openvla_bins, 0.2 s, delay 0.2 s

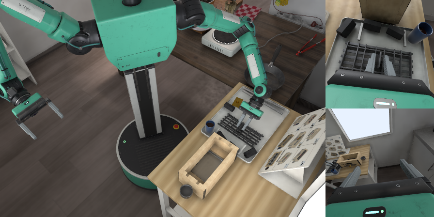R -430 62 1027, 72 69 -10, -66 62 -43, 110. L 408 93 1433, -44 85 28, -71 -52 47, 22. Base. Camera 1242, -6 -62 -78

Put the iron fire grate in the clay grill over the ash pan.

128 128 128 128 128 128 255 128 128 128 129 128 128 1 128 128 128
